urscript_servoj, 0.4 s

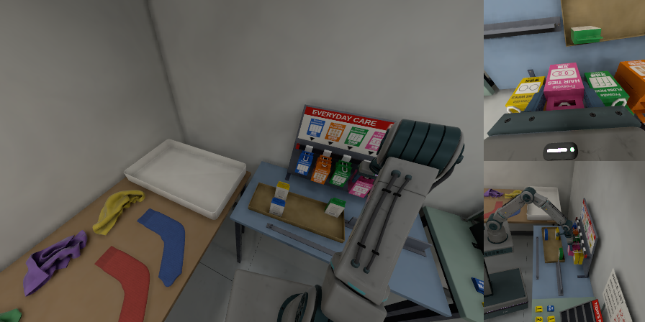R joints 20 40 -12 89 17 40 -26, 612 -281 216, 23 -6 -97, 24 97 0, 65. Torso joints 559. Base. Camera 5 167 816, 72 14 -68, 20 -98 0
servoj([0.3514, 0.6931, -0.2042, 1.5535, 0.2920, 0.6921, -0.4551])
rq_move(105)
set_torso([0.559])
set_base([0.000, 0.000, 0.0000])

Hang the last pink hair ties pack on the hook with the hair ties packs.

servoj([0.3520, 0.7313, -0.2026, 1.4992, 0.2925, 0.7055, -0.4453])
rq_move(114)
set_base([0.000, 0.000, -0.0001])
